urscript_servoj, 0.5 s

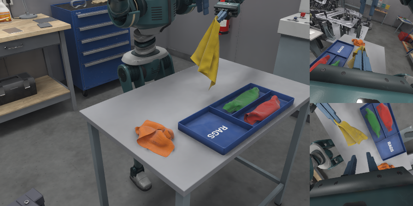R joints 120 34 -91 82 -57 98 -21, 468 -125 430, -1 25 -97, 96 -25 -7, 30. L joints 100 56 -94 118 -44 28 -43, 433 31 357, 17 -92 -35, -98 -18 -1, 2. Torso joints 466. Base. Camera 1201 -1049 665, -65 58 -49, 67 74 -2
servoj([2.0981, 0.5915, -1.5829, 1.4285, -0.9999, 1.7099, -0.3622]) # right
rq_move(185) # right
servoj([1.7477, 0.9822, -1.6487, 2.0517, -0.7706, 0.4916, -0.7506]) # left
rq_move(251) # left
set_torso([0.466])
set_base([0.000, 0.000, 0.0000])

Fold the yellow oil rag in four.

servoj([2.0694, 0.6514, -1.5684, 1.4913, -1.0003, 1.6554, -0.3723]) # right
servoj([1.8134, 0.9609, -1.6784, 2.0285, -0.8008, 0.5583, -0.6949]) # left
rq_move(255) # left
set_base([0.000, 0.000, -0.0001])
